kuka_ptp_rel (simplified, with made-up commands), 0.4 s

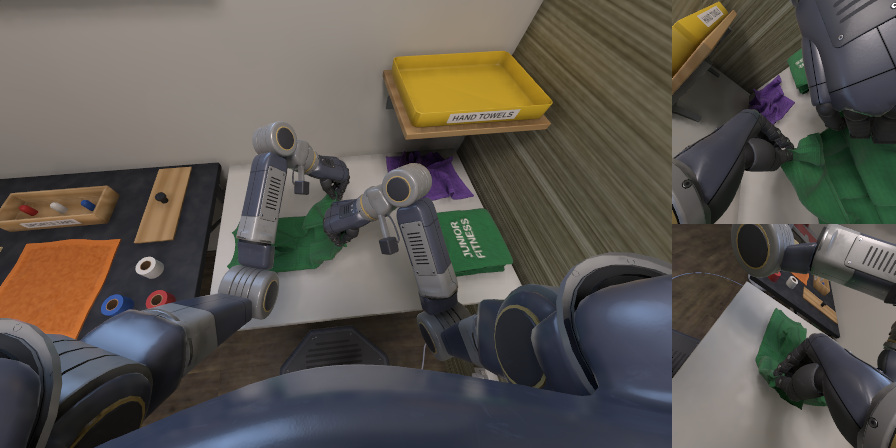R joints 14 14 -29 114 40 -104 -48, 358 -47 959, 0 -2 -100, 18 98 -2, 0, tips 13 40 124, 22 50 126, 2 51 126, -12 47 121, -28 49 109. L joints -22 38 5 76 31 -94 -55, 498 -49 958, 0 -4 -100, -17 98 -4, 0, tips 14 -42 125, 22 -54 127, 1 -53 126, -13 -47 122, -28 -49 109. Torso joints 652. Base. Head -6 60. Camera 100 -7 1496, 49 -5 -87, -11 -99 0

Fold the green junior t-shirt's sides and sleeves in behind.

L: PTP_REL {A1 0.20, A2 -0.03, A3 0.04, A4 0.12, A5 0.06, A6 -0.20, A7 -0.14}
